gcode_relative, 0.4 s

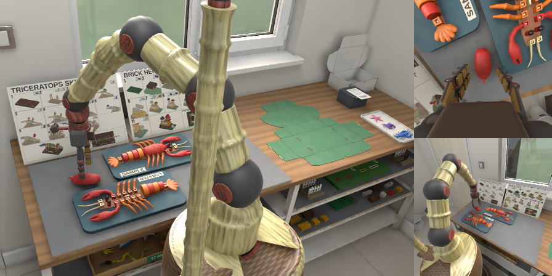R 650 97 82, 0 0 -100, -81 58 0, 70. Base. Camera -407 604 1000, 56 -61 -56, -69 -72 9

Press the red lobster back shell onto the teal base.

G91 G1 X-0.4 Y1.0 Z-27.7
